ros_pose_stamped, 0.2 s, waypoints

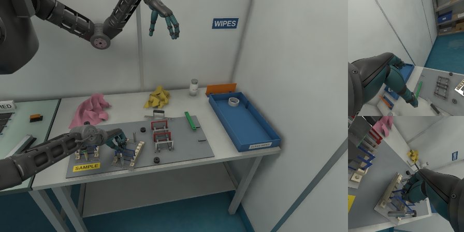R 346 -163 870, 41 -11 -90, 41 91 8, 0, tips 15 42 124, 24 53 125, 6 54 125, -10 42 59. L 567 96 1271, 1 -15 -99, -74 66 -10, 96, tips 15 12 123, 21 -106 124, 4 -106 125, -13 -107 122. Base. Camera 406 -808 1568, 20 75 -63, 98 -21 5
right_pose: {position: {x: 0.3461, y: -0.1635, z: 0.8702}, orientation: {x: 0.216, y: 0.951, z: -0.010, w: 0.220}}
right_gripper: {position: 0.0000}
right_thumb: {thumb_x: 0.0149, thumb_y: 0.0416, thumb_z: 0.1244}
right_index: {index_x: 0.0238, index_y: 0.0531, index_z: 0.1255}
right_middle: {middle_x: 0.0064, middle_y: 0.0536, middle_z: 0.1250}
right_ring: {ring_x: -0.0098, ring_y: 0.0419, ring_z: 0.0586}
left_pose: {position: {x: 0.5667, y: 0.0961, z: 1.2708}, orientation: {x: 0.405, y: -0.911, z: 0.068, w: 0.027}}
left_gripper: {position: 0.0960}
left_thumb: {thumb_x: 0.0150, thumb_y: 0.0120, thumb_z: 0.1231}
left_index: {index_x: 0.0211, index_y: -0.1056, index_z: 0.1242}
left_middle: {middle_x: 0.0040, middle_y: -0.1062, middle_z: 0.1253}
left_ring: {ring_x: -0.0126, ring_y: -0.1069, ring_z: 0.1215}
base: {forward: 0.0000, left: 0.0000, turn_left: 0.000}

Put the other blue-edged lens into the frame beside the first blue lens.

right_pose: {position: {x: 0.3459, y: -0.1637, z: 0.8690}, orientation: {x: 0.215, y: 0.951, z: -0.010, w: 0.220}}
right_gripper: {position: 0.0002}
right_thumb: {thumb_x: 0.0159, thumb_y: 0.0490, thumb_z: 0.1219}
right_index: {index_x: 0.0229, index_y: 0.0491, index_z: 0.1237}
right_middle: {middle_x: 0.0061, middle_y: 0.0499, middle_z: 0.1234}
right_ring: {ring_x: -0.0098, ring_y: 0.0411, ring_z: 0.0593}
left_pose: {position: {x: 0.5667, y: 0.0960, z: 1.2708}, orientation: {x: 0.405, y: -0.911, z: 0.069, w: 0.027}}
base: {forward: 0.0001, left: 0.0000, turn_left: 0.000}
